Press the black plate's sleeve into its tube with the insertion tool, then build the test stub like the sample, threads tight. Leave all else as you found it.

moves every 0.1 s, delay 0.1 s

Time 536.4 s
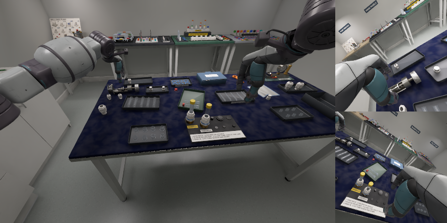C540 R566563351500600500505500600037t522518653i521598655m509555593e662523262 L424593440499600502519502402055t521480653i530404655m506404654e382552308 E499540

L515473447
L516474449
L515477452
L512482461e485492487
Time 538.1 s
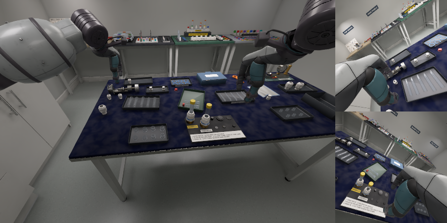C540 R566563351500600500505500600037t522518653i521598655m509555593e662523262 L435575405500600502519502402055t521480653i530404655m506404654e365547295 E499540

hold
hold
hold
hold
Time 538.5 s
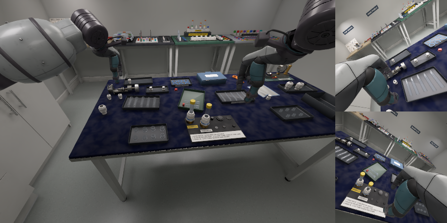C540 R566563351500600500505500600037t522518653i521597655m509555593e662523262 L435575405500600502519502402055t521480653i530404655m506404654e365547295 E499540

hold
hold
hold
hold
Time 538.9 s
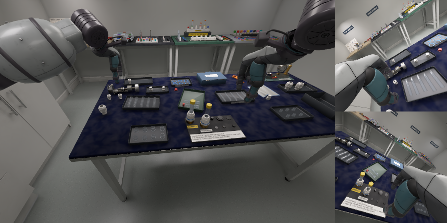C540 R566563351500600500505500600037t522518653i521598655m509555593e662523262 L435575405500600502519502402055t521480653i530404655m506404654e365547295 E499540

done
